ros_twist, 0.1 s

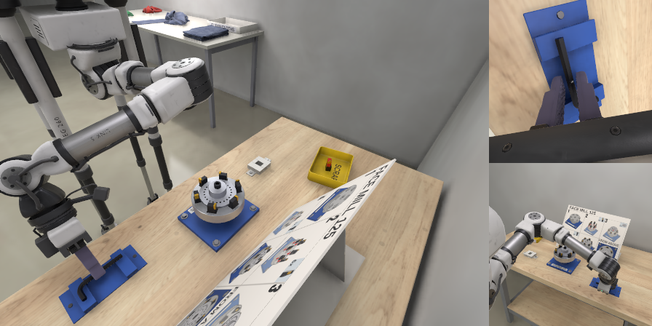R 686 -272 844, 50 4 -87, 86 5 50, 15. Base. Camera 1058 -244 1329, -52 57 -64, 72 69 2

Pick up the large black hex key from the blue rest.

twist: {linear: {x: 0.009, y: -0.005, z: -0.007}, angular: {x: 0.00, y: 0.00, z: 0.00}}
gripper: {position: 0.015}
cmd_vel: {linear: {x: 0.000, y: 0.000}, angular: {z: 0.00}}
